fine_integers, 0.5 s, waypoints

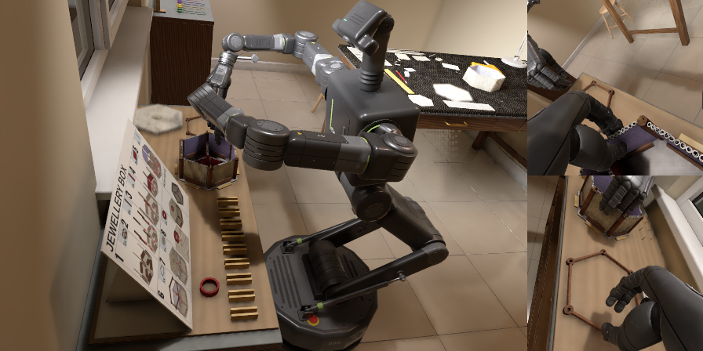R 425 -398 84, 0 0 -100, 50 87 0, 21, tips 15 29 124, 24 65 125, 6 65 125, -10 41 66, -21 39 60. L 448 -141 80, -2 -2 -100, 46 89 -3, 3, tips 15 -37 124, 24 -54 126, 6 -55 125, -10 -42 59, -21 -41 53. Base. Camera 585 923 775, -22 -76 -61, -98 17 14
42512,-39845,8441,-8148,-30335,7,2089,1483,2902,12413,2370,6516,12543,645,6464,12534,-988,4050,6603,-2109,3905,5955,44786,-14086,7951,-7482,-30356,421,292,1488,-3666,12434,2365,-5409,12570,638,-5508,12516,-1014,-4153,5866,-2124,-4098,5309,0,0,0

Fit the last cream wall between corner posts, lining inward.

42518,-39850,8434,-8146,-30336,11,2117,1481,2849,12384,2354,6510,12526,649,6457,12532,-996,4099,6547,-2078,3908,5956,44776,-14090,7528,-7482,-30351,427,1031,1483,-3221,12455,2380,-5824,12583,646,-5847,12546,-1041,-4185,5835,-2071,-4012,5356,0,6,1
